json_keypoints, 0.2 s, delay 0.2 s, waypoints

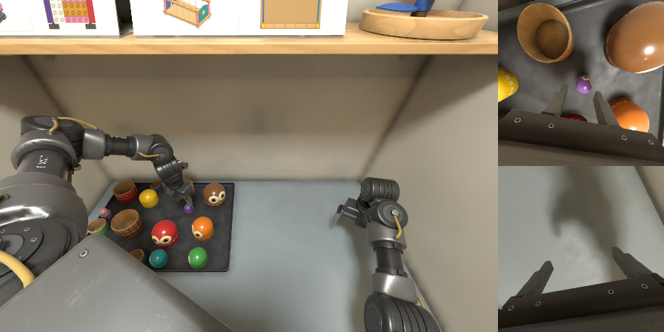R 613 -117 102, 0 0 -100, 0 -100 0, 110. L 428 517 73, 7 1 -100, 4 -100 0, 48. Base. Head 29 43. Camera 124 39 737, 64 35 -68, 48 -88 0
{"right": {"points": [612.7, -116.9, 221.7, 612.6, -51.9, 101.8, 612.6, -181.9, 101.7]}, "left": {"points": [419.4, 516.1, 192.5, 429.5, 482.7, 72.7, 426.8, 550.9, 72.9]}, "base": [0.0, 0.0, 0.000], "head": [0.498, 0.750]}

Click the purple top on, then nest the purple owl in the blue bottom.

{"right": {"points": [612.2, -116.6, 222.1, 612.2, -51.5, 102.1, 612.2, -181.5, 102.1]}, "left": {"points": [422.8, 509.6, 181.2, 433.5, 475.8, 61.5, 430.7, 544.0, 61.5]}, "base": [0.1, 0.0, -0.001], "head": [0.495, 0.751]}
